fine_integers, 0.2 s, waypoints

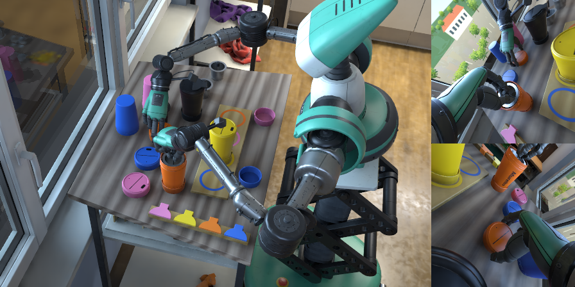R 576 25 26, -1 0 -100, -7 100 0, 81, tips 16 0 124, 24 95 126, 6 96 125, -10 40 66, -21 39 59. L 479 219 140, 4 -4 -100, -76 65 -6, 3, tips 15 -36 124, 24 -55 125, 6 -54 125, -10 -43 56, -22 -42 51. Base. Camera 173 1259 1333, 12 -68 -72, -97 -23 5
57585,2482,2598,1076,-31308,-32,8061,1551,23,12431,2355,9546,12598,596,9624,12516,-982,4015,6593,-2114,3916,5940,47904,21934,14014,-12966,28326,-816,329,1519,-3644,12407,2391,-5522,12549,643,-5425,12490,-992,-4311,5567,-2174,-4158,5114,0,0,0

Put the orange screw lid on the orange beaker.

57612,2484,2076,1078,-31338,-32,6402,1451,123,12431,2355,9646,12598,596,8424,12516,-984,4014,6592,-2168,3923,5868,47836,21975,12575,-12966,28312,-824,0,1618,-4544,12207,2191,-4822,12349,639,-5077,12340,-1003,-4333,5524,-2135,-4158,5125,0,-2,1
